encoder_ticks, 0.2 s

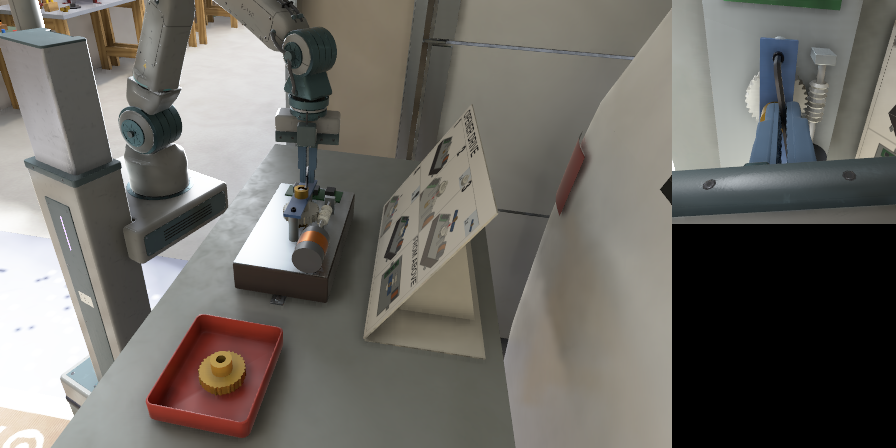R joints 84 17 -16 95 5 68 50, 18 -483 159, -1 0 -100, 48 -88 0, 4. Torso joints 433. Base. Camera -649 -911 573, 73 40 -55, 50 -86 5
3003,2247,1866,3129,2109,2824,2619,4,433,0,0,2048

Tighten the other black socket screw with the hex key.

2980,2232,1835,3151,2114,2818,2767,0,433,0,0,2048
